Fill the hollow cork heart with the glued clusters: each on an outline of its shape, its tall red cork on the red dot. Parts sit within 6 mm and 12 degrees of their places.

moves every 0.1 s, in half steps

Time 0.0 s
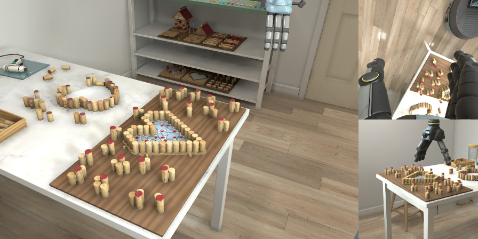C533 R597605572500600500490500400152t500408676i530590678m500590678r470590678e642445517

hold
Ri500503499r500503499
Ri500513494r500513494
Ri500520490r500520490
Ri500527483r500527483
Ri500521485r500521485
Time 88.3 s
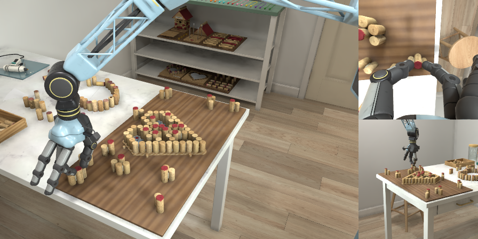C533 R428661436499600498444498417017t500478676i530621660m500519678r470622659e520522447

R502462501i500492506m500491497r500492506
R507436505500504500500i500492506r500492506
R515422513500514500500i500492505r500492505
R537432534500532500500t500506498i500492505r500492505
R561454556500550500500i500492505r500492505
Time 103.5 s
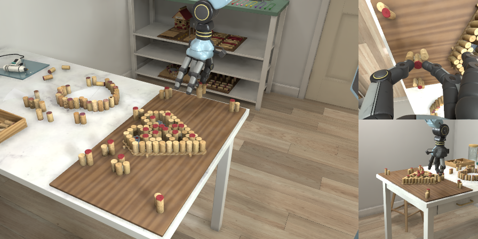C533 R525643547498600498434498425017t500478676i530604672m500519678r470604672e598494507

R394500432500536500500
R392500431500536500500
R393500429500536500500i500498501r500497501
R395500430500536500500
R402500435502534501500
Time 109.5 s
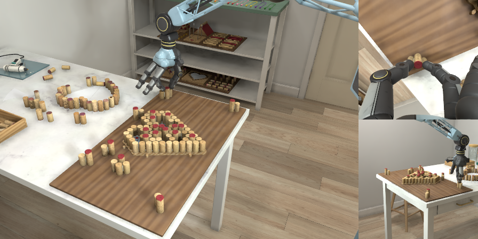C533 R491661571498600499417498445018t500478676i530623658m500520679r470625657e570538506

Rt500505498i500497503m500491497r500493506
R501498498i500492506
R501482498t500506498i500490508m500491497r500492506
R500462500i500492506r500492506e515472503
R499436492500504500500i500492505r500492506
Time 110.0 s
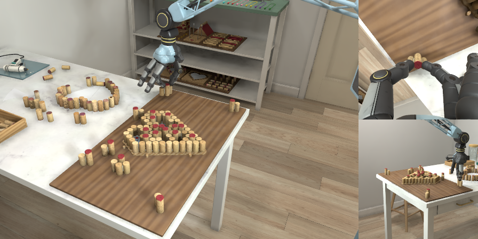C533 R491656571498600499416498445017t500478676i530613667m500519678r470614665e571534506

R495422479499512502500i500492505r500492505
R484428450499532502500i500492505r500492505
R476454417498552499500i500492505r500492505
R469478399498564499500i500493504r500492505e454414450
R469492395498568499500r500492504
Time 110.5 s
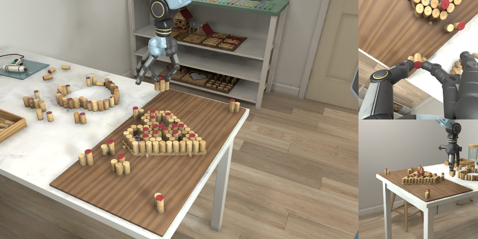C533 R486643555497600500403497478017t500478676i530601674m500519678r470603673e569511500

R471498393498568499500
R472500394498568499500i500498501r500496502
R471500393498570499500r500496501
R468498389500570500500
R468498386500572500500
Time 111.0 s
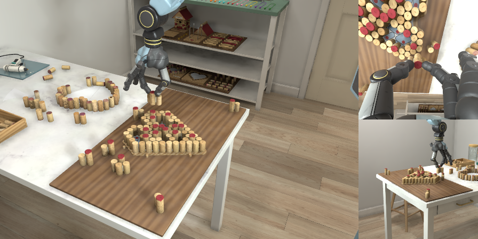C533 R477643523498600502413497548017t500478676i530598675m500519678r470594676e554496482

R466498385498574499500
R465500384498574499500
R466500382500574500500
R468498386500572500500e449478410
R471498396498566499500
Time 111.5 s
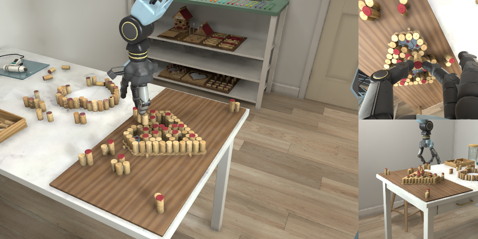C533 R468642492499600503464497593017t500478676i530598675m500519678r470594676e539487457

R478502421498552499500
R485504452500532500500
R493506478500514500500
R499508494
R500508500
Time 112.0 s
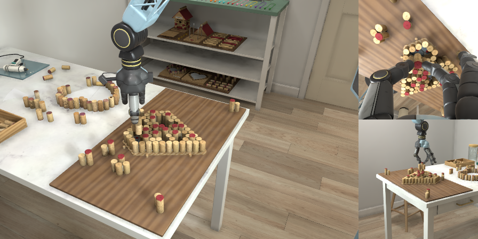C533 R466644483500600503485497599017t500478676i530598675m500519678r470594676e533487447

hold
hold
hold
R500504500498502499500
R500512500500506497500
R500520503
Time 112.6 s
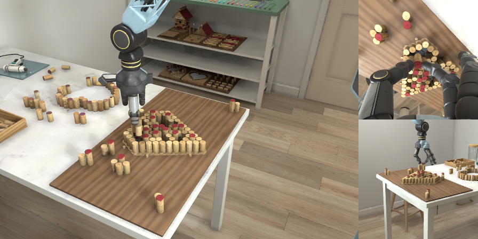C533 R466645483501600502486498599017t500478676i530598675m500519678r470594676e532488447

R500524500
R500524500
R500526500
R501528498
R501530498500502500500
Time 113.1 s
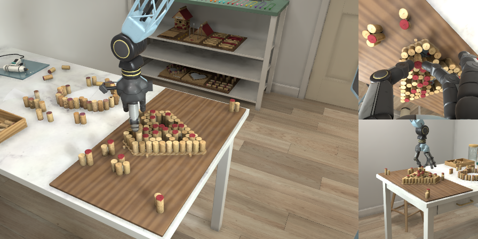C533 R466653483501600502487498599017t500478676i530598675m500519678r470594676e530493448

R501528498
R501528498t500504499i500499500m500494498
R501522498t500501499m500498499
R500516500t500499500i500501500m500501500
R500508500i500501500
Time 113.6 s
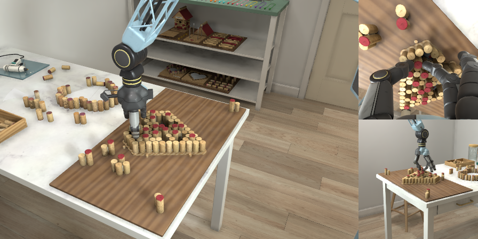C533 R466659482501600502488498599019t500478676i530598675m500520678r470594676e528498448

R500504500t500499500
Rt500499500m500501500
Rt500496500i500503498m500504500r500504498
Rt500495500i500511494m500506500r500512494
Rt500496500i500515491m500504500r500516492
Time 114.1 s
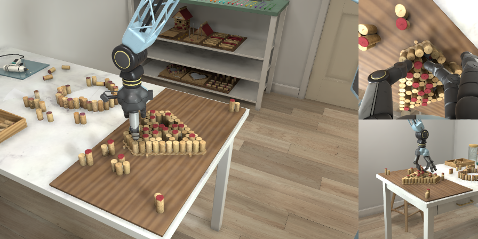C533 R466660482501600502488498599026t500474676i530603673m500524678r470598674e528499448

R500496500i500518488r500520488
R500482500i500513490
R497468498r500511492
R485462487500492500500i500506495r500508494
R466466476500480500500i500504496r500506495
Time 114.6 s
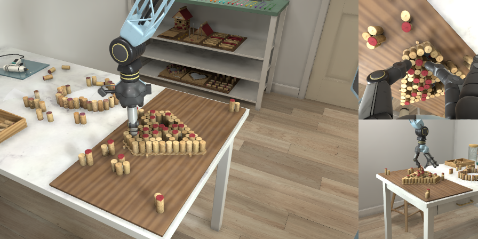C533 R464653481501600502483498599030t500472676i530623659m500525678r470622659e529495447

R440480457500464500500
R419492442500452500500i500502498
R407500431500444500500i500503497r500501499
R402500430500442503500i500503497e474546484
R409500435500446503500i500505496
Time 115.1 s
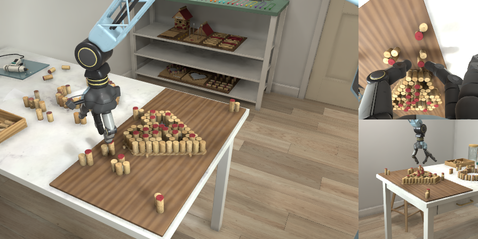C533 R440651464499600502440498580030t500472676i530621661m500525678r470624657e523502441

R422500444499454502500i500503497
R447506460499470502500i500503497
R472510480500484503500
R490512493
R497512498499498502500
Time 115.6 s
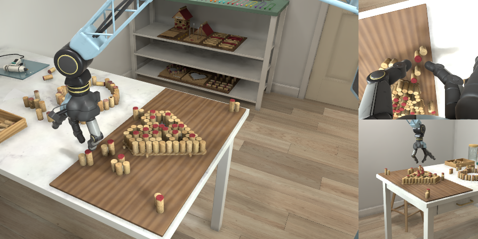C533 R430654457498600502425497566030t500472676i530624657m500525678r470624657e519511438

R500508500
R502502501
hold
hold
R499510502
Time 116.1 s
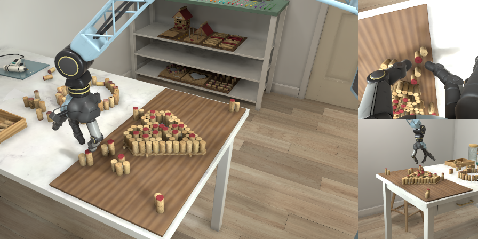C533 R430654457498600502424498565030t500472676i530624657m500525678r470624657e519511439

R499522502501498498500
R500530500
R501528498t500502500m500498500
R500518500t500505500m500495500
R500508500m500495500
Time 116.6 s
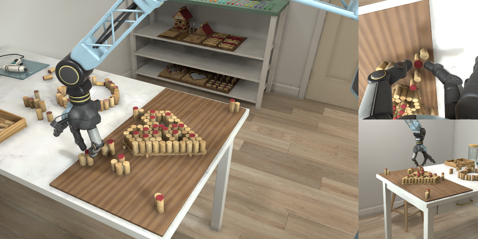C533 R430661457499600502424498565024t500475676i530624657m500523678r470624657e518517438

Rt500505500m500495500
Rt500505500m500495500
R500500500t500502500m500496499r500499501
Rt500504498i500494505m500492497r500495504
R500498500t500505498i500493506m500491497r500493506
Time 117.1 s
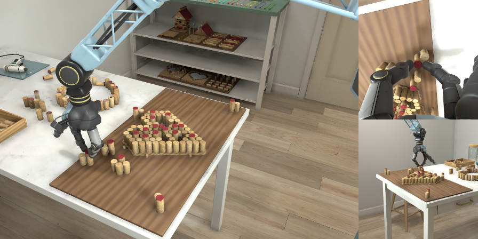C533 R430661457499600502424498565018t500478676i530623658m500519678r470623658e518517438

R500482500t500506498i500492506m500491497r500492506
R502462501i500492506r500492506
R505436506500496500500t500506498i500492506r500492506
R514422515500488500500i500492505r500492505
R536430536500470500500i500492505r500492505
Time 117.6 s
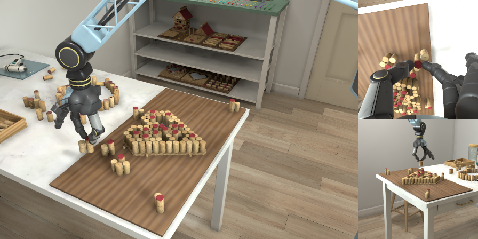C533 R432647459498600502419497559017t500478676i530609669m500518678r470609668e521507439

R557454558500452500500i500492505r500492505
R571478575498438499500i500492505r500492505
R580494581498432499500i500492504r500492504e560472592
R581500582498432499500i500494503r500492504e563480594
R581498582500432500500i500495502r500494503e565482588
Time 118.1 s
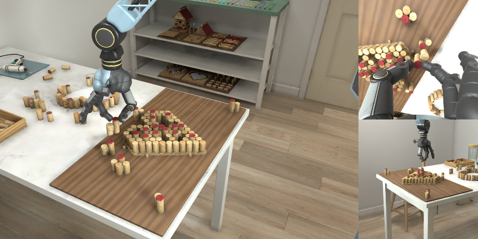C533 R450643478497600501401497510017t500478676i530598675m500518678r470598674e536495460

R576500576500436500500
R566502566498444499500
R545502544500462497500
R524504525501480498500
R508508506500492500500
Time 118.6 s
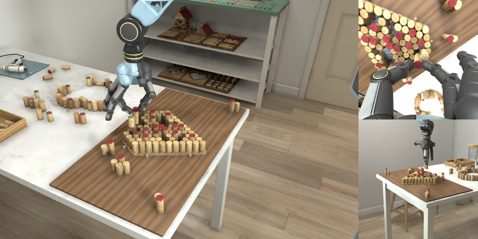C533 R465643492497600499406497466017t500478676i530596676m500518678r470595676e548493474

R502510501
hold
R500502500
hold
hold
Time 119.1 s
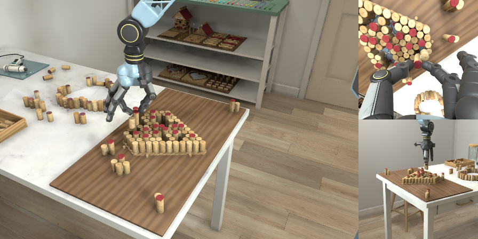C533 R466644492497600499406497466017t500478676i530596676m500518678r470595676e548494475

R500506500501494496500
R498510499500488493500
R497518498501490496500
R497522500
R500524500
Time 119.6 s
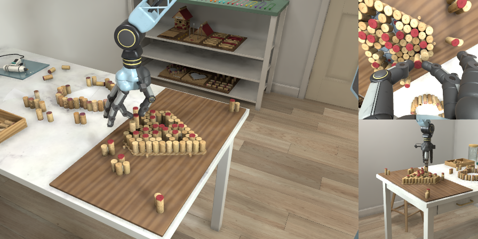C533 R465649492501600499408501460017t500478676i530596676m500518678r470595676e546498475

R500526500
R500528500
R500528500
R500530500
R500530500t500505499i500499500m500494498
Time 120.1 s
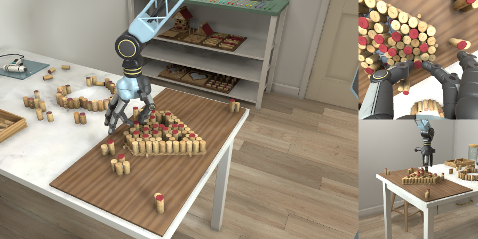C533 R465657492501600499408501460017t500478676i530596676m500518678r470595676e543504475

R502522501t500502499m500498499
R502514501t500499500i500501500m500501500
R501508498i500501500
R501504498t500499500
Rt500499500m500501500
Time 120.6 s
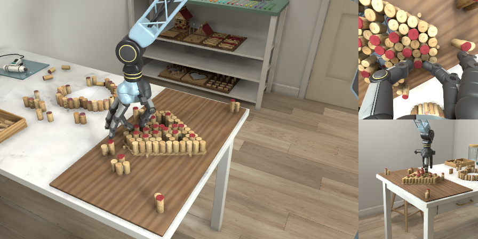C533 R465660492501600499408500460020t500477676i530596676m500520678r470595676e542506476

Rt500496500m500503500
Rt500495500i500509495m500506500r500510495
Rt500496500i500517491m500505500r500519490
R500500500i500517490m500503500r500519488
R500498500i500516489r500514490
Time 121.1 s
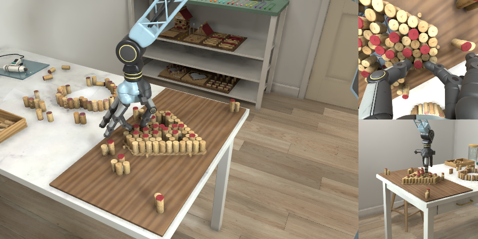C533 R465660492501600499408500460030t500472676i530612667m500526678r470613666e542506476

R500484500i500513490
R497466498r500507494
R488460486499504502500i500505496
R475466470499508502500i500502498
R452482446499512502500i500501499e476496468
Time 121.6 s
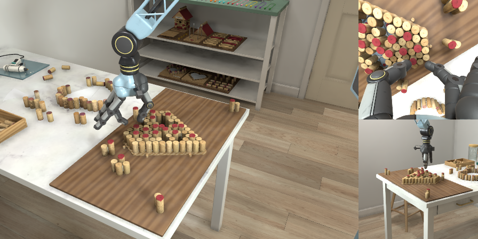C533 R461652488500600499407499464030t500472676i530623658m500526678r470614666e543501473

R436494428500516503500r500506495e460510457
R433500425502516501500i500503497
R438500431500516503500
R459504451500512503500r500506495
R479508475
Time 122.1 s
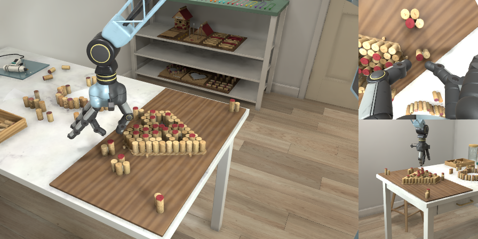C533 R447652472498600500403498476030t500472676i530622659m500526678r470616664e533504461

R493512493
R498512499r500505496
R500508500r500505496
Rr500505496
Rr500504496
hold
